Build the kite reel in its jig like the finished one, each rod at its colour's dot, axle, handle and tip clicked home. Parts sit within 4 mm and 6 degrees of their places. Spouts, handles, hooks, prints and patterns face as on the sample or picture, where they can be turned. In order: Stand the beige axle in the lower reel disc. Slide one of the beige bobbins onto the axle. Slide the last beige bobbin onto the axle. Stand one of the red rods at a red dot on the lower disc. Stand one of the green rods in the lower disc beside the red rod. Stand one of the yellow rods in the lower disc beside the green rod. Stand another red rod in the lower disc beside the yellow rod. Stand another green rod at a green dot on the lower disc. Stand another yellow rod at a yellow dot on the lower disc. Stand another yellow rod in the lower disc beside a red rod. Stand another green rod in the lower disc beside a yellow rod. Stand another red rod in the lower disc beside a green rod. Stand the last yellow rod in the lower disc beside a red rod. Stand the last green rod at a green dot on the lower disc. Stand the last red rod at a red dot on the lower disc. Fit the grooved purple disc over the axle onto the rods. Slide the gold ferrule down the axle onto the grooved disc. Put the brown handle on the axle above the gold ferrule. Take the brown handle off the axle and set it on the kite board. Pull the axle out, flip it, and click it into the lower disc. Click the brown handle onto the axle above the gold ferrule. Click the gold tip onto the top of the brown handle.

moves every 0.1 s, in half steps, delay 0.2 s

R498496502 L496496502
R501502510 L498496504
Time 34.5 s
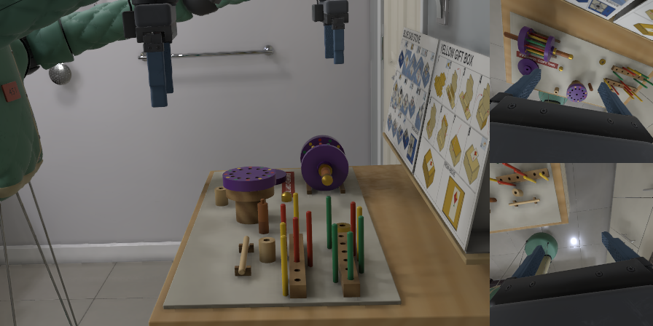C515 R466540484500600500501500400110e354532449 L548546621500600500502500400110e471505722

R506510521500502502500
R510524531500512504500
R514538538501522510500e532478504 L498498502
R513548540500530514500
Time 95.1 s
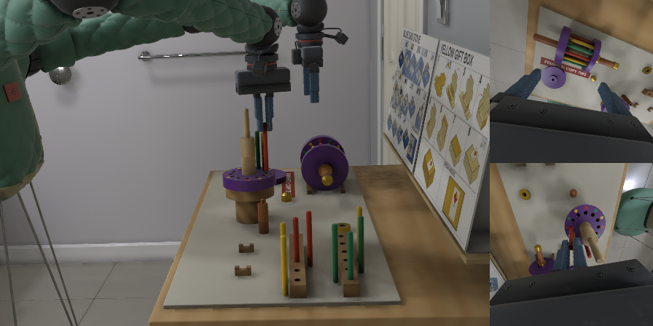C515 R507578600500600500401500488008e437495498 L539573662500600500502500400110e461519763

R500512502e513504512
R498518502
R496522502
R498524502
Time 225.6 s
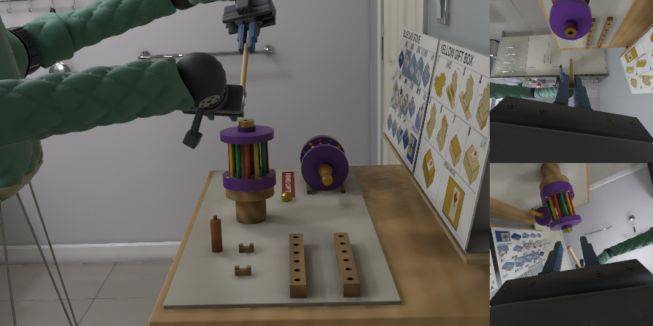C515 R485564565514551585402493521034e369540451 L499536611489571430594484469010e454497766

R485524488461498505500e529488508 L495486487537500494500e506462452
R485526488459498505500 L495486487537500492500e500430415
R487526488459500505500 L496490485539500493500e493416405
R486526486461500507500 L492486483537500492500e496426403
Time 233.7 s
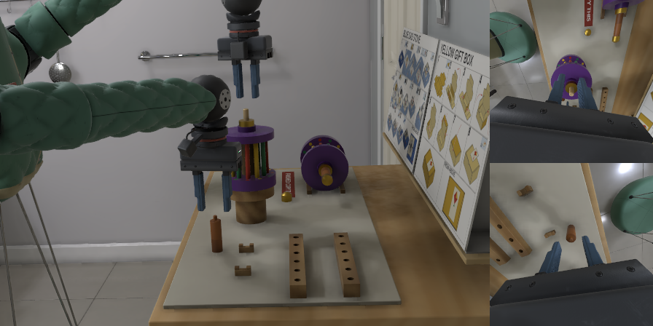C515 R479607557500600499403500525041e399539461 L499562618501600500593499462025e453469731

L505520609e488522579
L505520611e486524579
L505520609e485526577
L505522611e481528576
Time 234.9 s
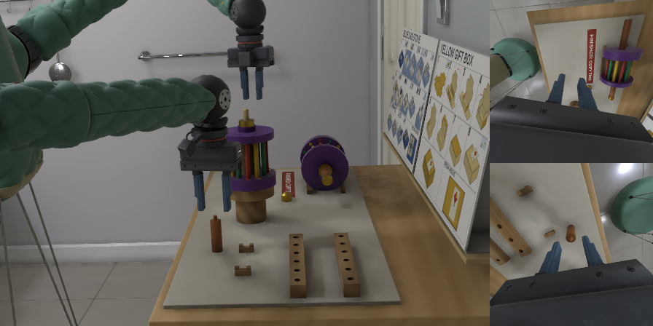C515 R479607557500600499403500525041e398539461 L503573675500600499593500462025e438478777

hold
hold
hold
hold
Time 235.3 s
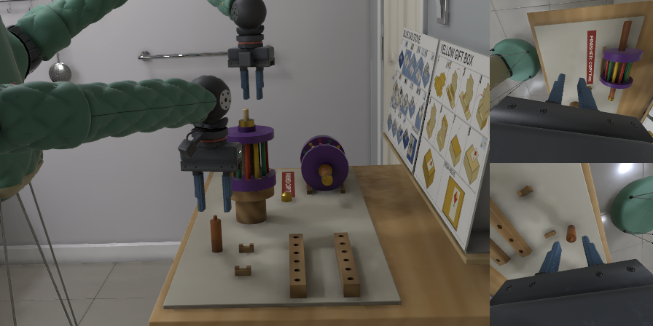C515 R479608557500600499403500525041e398539461 L503573675500600500593500462025e438478777

R496496502
hold
hold
hold
R498512502
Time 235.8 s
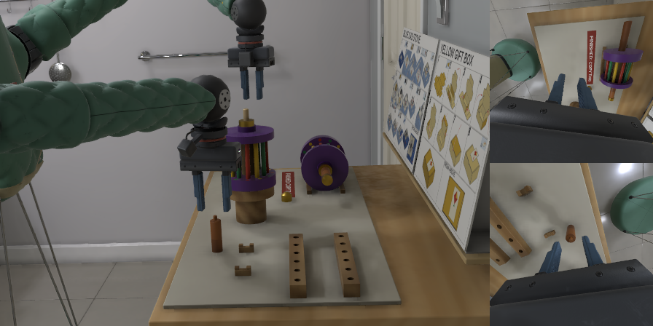C515 R478607557500600499403500525041e398539461 L503573675500600500593500462025e438478777

R498528502
R498542500
R500550500e512512503
R498548502e517508508
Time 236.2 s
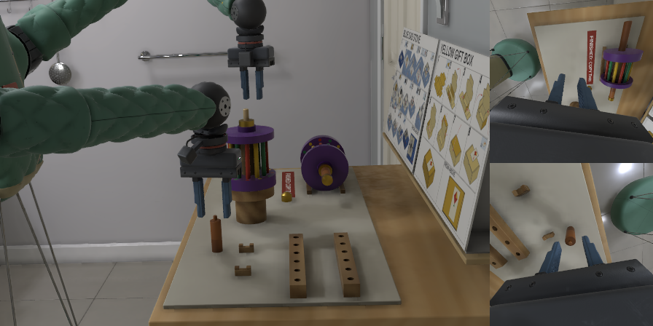C515 R478613557500600499403500525041e398541461 L503573675500600500593500462025e438478777

R500534502e513512506
R498516502e511508505
Re509506505 L498496502
hold
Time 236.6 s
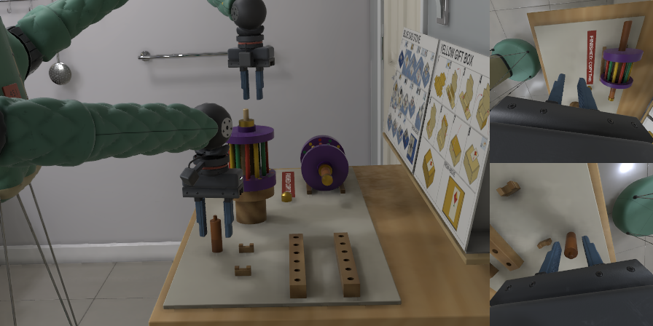C515 R478621557500600499403500525041e399542462 L503573675500600500593500462025e438478777

R498498502500500500460
R500496502
hold
hold
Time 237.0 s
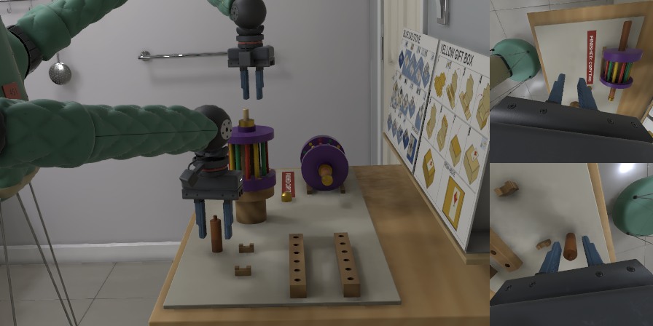C515 R478621557500600499403500525031e399543462 L503573675500600500593500462025e438478777

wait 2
R498494500
R498480500
R498462502
R499430508
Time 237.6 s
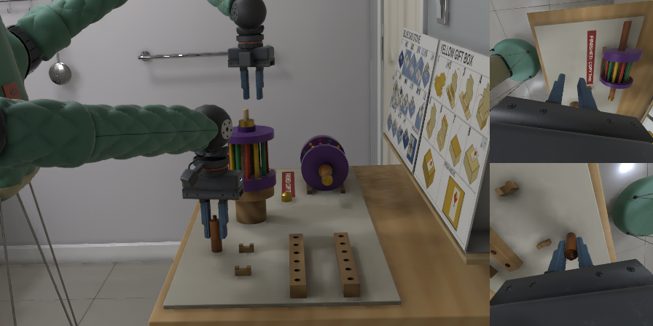C515 R478621557500600499403500525020e399542461 L503573675500600500593500462025e438478777

R500406514e511472505 Le511508489
R505392523e523464511
R508390531
R511390540
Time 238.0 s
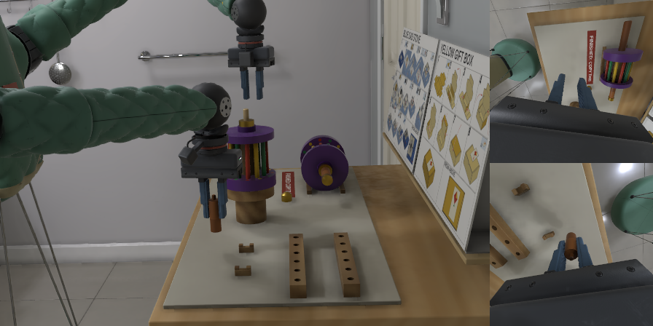C515 R479606558500600500403500525020e400537462 L503573675500600500593500462025e438478777

R514396548
R517402556
R521404563e567462542
R524408569e571456549
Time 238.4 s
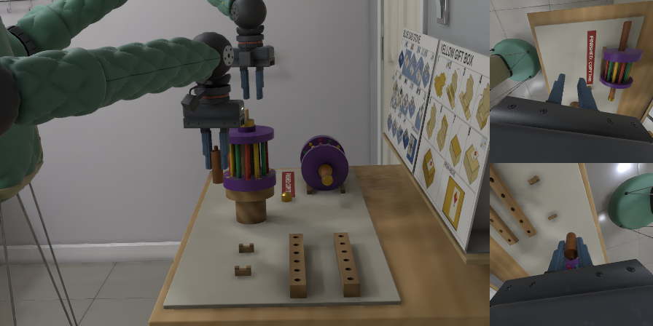C515 R482583567500600500403500525020e409530467 L503573675500600500593500462025e438478777

R525414576e574456555
R529424580e577464562
R532432584e578466568
R536448585e578472572
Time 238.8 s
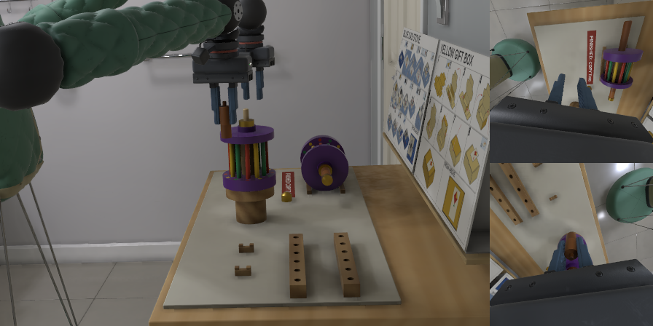C515 R488565582500600499403500525020e423520477 L503573675500600500593500462025e438477777

R537466581e570482567
R526492555e550492550
R511510527e527506525
R503510508
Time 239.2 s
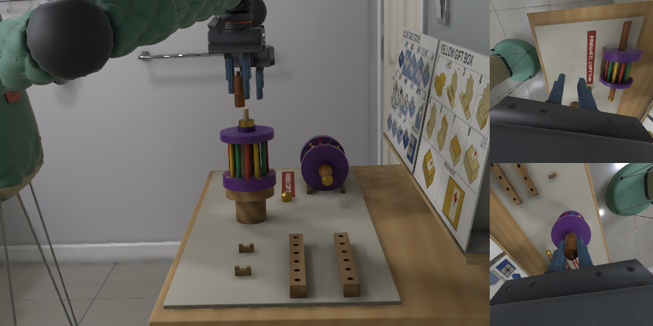C515 R496556599499600499403500525020e436515490 L503573675500600500592500462025e438477776

hold
hold
hold
R498500504
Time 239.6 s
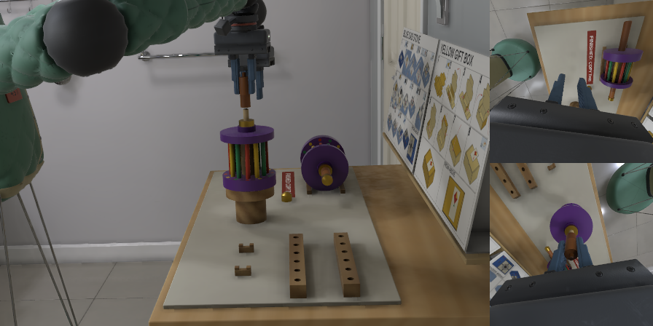C515 R497558600500600499403500525020e437515490 L503573675500600500593500462025e438477777

R498504504
R498508502
R498510502
R498516502
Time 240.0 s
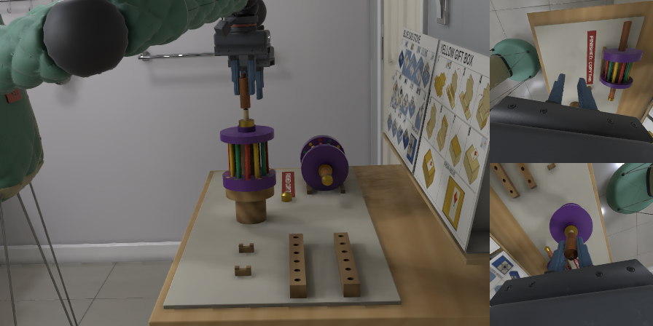C515 R497559601500600499403500525020e437516490 L503573675500600500593500462025e438477777

R498522502
R498522500
R498518502
R498514502
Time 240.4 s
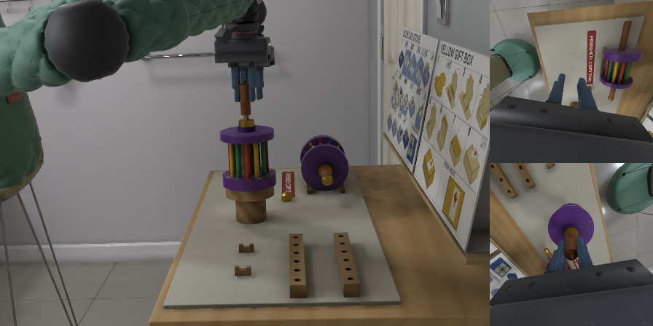C515 R497563601500600499403500525020e437518490 L503573675500600500593500462025e438477776

R498514502
R498518502
R498524502
hold
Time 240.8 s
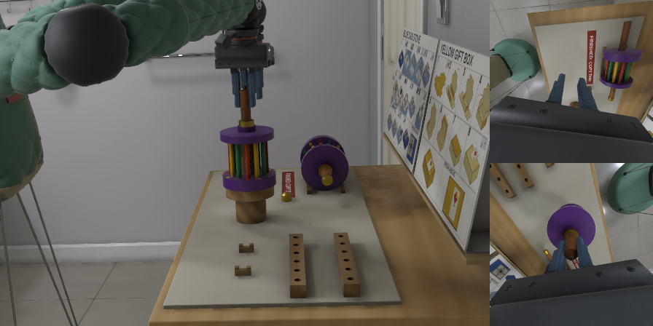C515 R497565601500600499403500525020e437519490 L503573675500600500593500462025e438477776

hold
R500512500 L507506489
R498502500502500500515 L513518473
R498498500 L521540456
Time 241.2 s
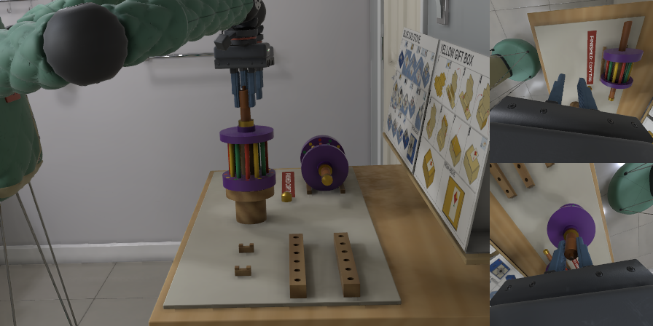C515 R497565601500600499403500525020e438519490 L503573675500600500593500462025e439478775

R496496500500500500500 L529560441e561532433
R496478502 L528570433e566538421
R496462502e505484509 L527572427500500498520e569546416
R494436497e501474506 L526574423e567552413
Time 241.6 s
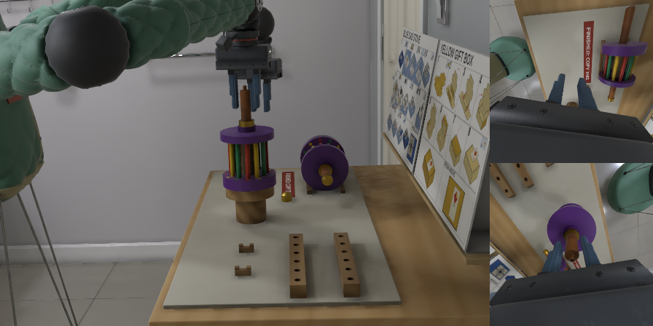C515 R497565600500600499403500525035e437519490 L509584665500600500592500462025e449483763

R494420487e496472502 L524572420e563556411
R494430467 L522570420e557558412
R493452445 L520570420498500500500e553562412
R494482421 L518572422e549566413
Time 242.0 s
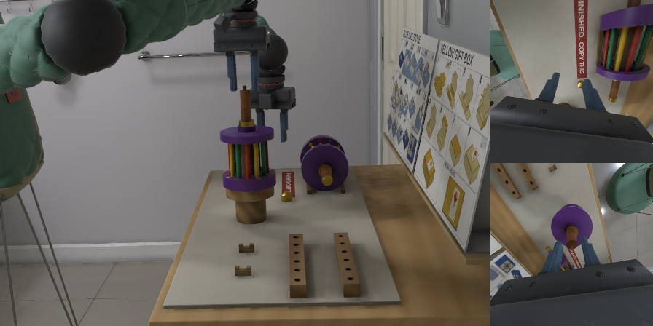C515 R497552598500600500403500525035e434513489 L515600648500600500592500462045e460491746

R495508407 L514568431e542566420
R500528401 L510558453e532556439
R506536404 L505540478
R511540409 L500518496
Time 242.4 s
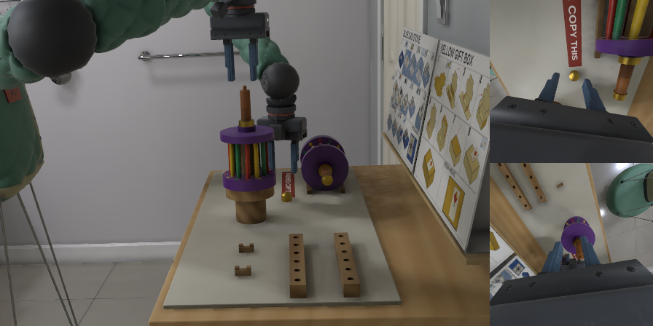C515 R496550580500600500403500525035e422516478 L519616631499600500592501462045e468501731

R515540407
R521540408
R525538406e467528476
R532536405e470518480
